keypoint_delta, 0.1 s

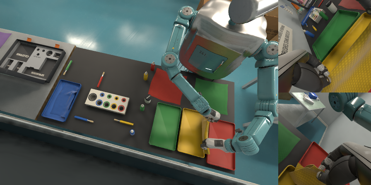R 450 889 196, 11 99 -9, 93 -14 -35, 0, tips 17 41 122, 21 56 124, 4 52 125. L 412 890 29, 4 98 -20, 97 -9 -21, 0, tips 16 -48 121, 21 -60 125, 4 -56 123. Base. Camera 1003, 1 92 38, 100 -2 0

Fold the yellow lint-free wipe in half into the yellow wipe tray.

R482513505500501501508499498t500511496i500493497m501495497 L482513504503500500503500500t500492496i499510496m500501500 B500500500
